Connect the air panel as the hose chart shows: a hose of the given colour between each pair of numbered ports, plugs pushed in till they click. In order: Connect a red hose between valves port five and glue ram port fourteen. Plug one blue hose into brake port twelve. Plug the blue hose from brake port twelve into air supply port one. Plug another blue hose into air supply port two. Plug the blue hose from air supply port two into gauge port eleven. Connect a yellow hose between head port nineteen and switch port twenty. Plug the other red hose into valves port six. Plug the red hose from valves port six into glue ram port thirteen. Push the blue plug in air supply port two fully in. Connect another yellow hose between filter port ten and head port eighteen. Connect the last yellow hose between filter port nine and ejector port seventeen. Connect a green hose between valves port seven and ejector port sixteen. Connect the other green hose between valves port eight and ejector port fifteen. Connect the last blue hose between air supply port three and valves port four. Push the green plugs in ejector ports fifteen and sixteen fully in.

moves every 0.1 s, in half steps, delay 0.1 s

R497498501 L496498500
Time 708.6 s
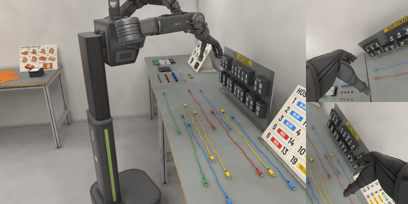C522 R562572552500600500588500547080t513490603i518589604m503589605r489590602l476588586e475531509 L547552679500600500412500453081t513510603i518411604m503411605r489410602l476412586e473508723

Lm500501500
Li498500500m500516499r500509501l500502501
Li497500500m500537488r500536496l502520506
Li496500500m501547468r502554473l505545497
Li497500500m502536463r502545457l506552473
Lm501516473r502521461l504534460
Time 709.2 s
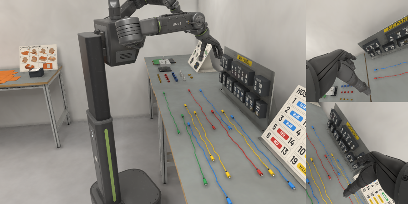C522 R563572552500600500588500547080t513490603i518589604m503589605r489590602l476588586e475531509 L547552679500600500412500453065t513510603i514411604m504455585r490457588l479445589e473508723

Li499500500m501504488
Lm500502494l500500488
Lm500501496r500500498l501500498
Rm500499500 Lm500500497r500500498l501500498
Ri498500500m500484499r500491501l500498501
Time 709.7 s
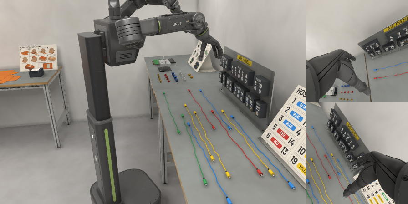C522 R563572552500600500588500547080t513490603i518589604m503589605r489590602l476588586e475531509 L547552679500600500412500453060t513511603i513411604m505464564r491467558l482468553e473508723

Ri496500500m500463488r500464495l502480506
Ri496500500m501453468r502446473l505455497 Lr500500499l500500499
Ri497500500m502464463r502456456l506448473
Rm502484473l504466460
Rm501496488
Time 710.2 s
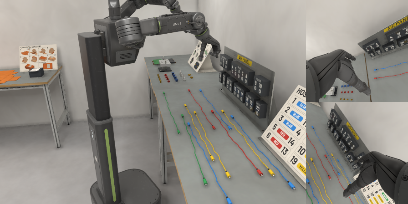C522 R563572552500600500588500547061t513490603i513589604m505539572r491534569l482535574e475531509 L547552679500600500412500453061t513511603i513411604m505463562r492467556l482468550e473508723

Rm500498494l500500488
Rm500499496r500500498l501500498
Rm500500497r500500498l501500498 L497500501l500499500
L500506496500504500500
Rr500500498 L506514485499510497500e515520500
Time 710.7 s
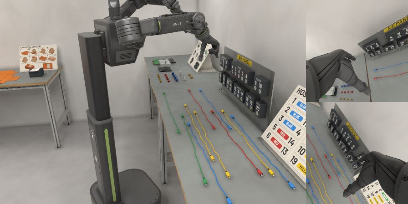C522 R563572552500600500588500547060t513489603i513589604m505536563r491533558l483532552e475531509 L547552679500600500412500453061t513511603i513411604m505463562r492467556l482467550e473508723

Rl500500499 L512524470499518497500e525534502
L519534458498524495500e536552502
Rr500501499 L523542443496532494500e545568501
L527550429493538491500e552588500
L528554414488544487500e555608499
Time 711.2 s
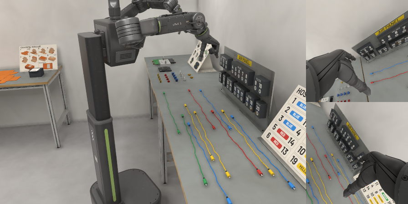C522 R563571553500600500588500547060t513489603i513589604m505537562r491533556l482532550e476532509 L551558671502600499406501466061t513511603i513411604m505463562r492467556l482467550e478515723

L530554404484546481500e554626496
L528550399479546476500e553646487
L528544399475544470500e544662481
L527538403471538466500e533676472
L528530416468530463500e518692462
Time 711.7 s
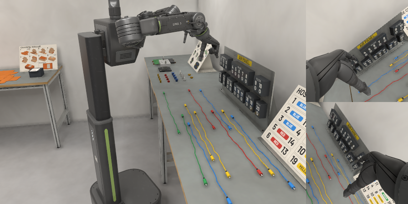C522 R563572552500600500588500547060t513489603i513589604m505537562r492534556l482532550e475531509 L558568652513598485401512496061t513511603i513411604m505463562r492467556l482467550e488539721

L530522437465520460500e501700451
L533520466463508459500e481704440
L537526500465494460500e460702430
L537540537468480463500e438696419
L533560572476466469500e420684409
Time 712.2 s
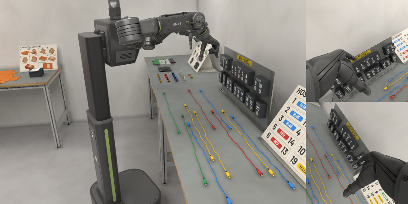C522 R563572552500600500588500547060t513489603i513589604m505537562r492534556l482532550e475532509 L566573641534586462407537500061t513511603i513411604m505463562r492467556l482467550e489577712

L524592611488454478500e401670403
L507634652506442491500e384652403
L478680692529432508500e370632410
L434720724556426527500e358612420
L384742742577428549500e352592433
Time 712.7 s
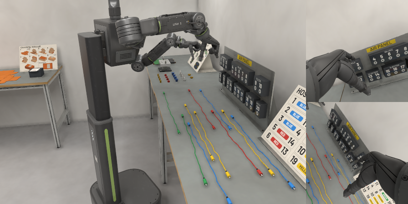C522 R563572552500600500588500547060t513489603i513589604m505537562r492534556l482532550e475531509 L570595667553582476416546470061t513511603i513411604m505463562r492467556l482467550e470609695

L337738740591434568500e354570445
L304710720592444581500e363552455
L290670691588454586500e376534465
L294628656578462584500e391522471
L312592622566470577500e408514476
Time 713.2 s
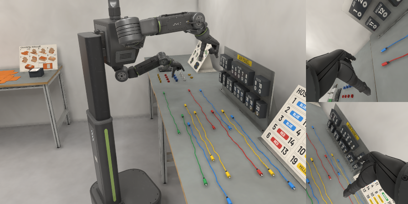C522 R562571553500600500588500547060t513489603i513589604m505537562r492534556l482532550e476532509 L536638713509590542413528458061t513511603i513411604m505463562r492467556l482467550e442624685

L341562593552476564500e428508481
L376538566538482550500e445504486
L416520541527488535500e465502490
L452510523
hold
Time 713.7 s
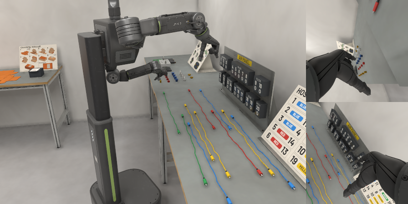C522 R562571552500600500588500547060t513489603i513589604m505537562r492534556l482532550e476532509 L509648729473571564413509452061t513511603i513411604m505463562r492467556l482467550e427626682

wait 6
L497498501
hold
hold
hold
hold
R501502507496498498500
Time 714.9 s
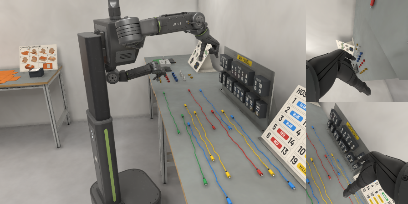C522 R563572552500600500588500547060t513489603i513589604m505537562r492534556l482532550e476532509 L507648730469568566413507451061t513511603i513411604m505463562r492467556l482467550e426626681

R509508515490492498500
R522516526482486497500
R535526542476480495500
R549536561470472490500
R558546580467466486500
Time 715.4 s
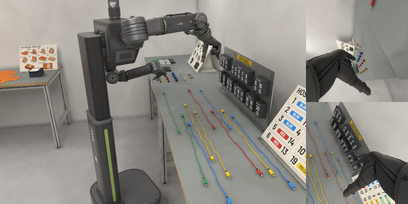C522 R567574556502600491584504554060t513489603i513589604m505537562r492534556l482532550e481531509 L506648730469568566413507451061t513511603i513411604m505463562r492467556l482467550e426626681

R565556600464460481500
R572562620467454476500e640552533
R576564637471452466500e642570545
R576566652477452460500
R570566667486454455500e625622570
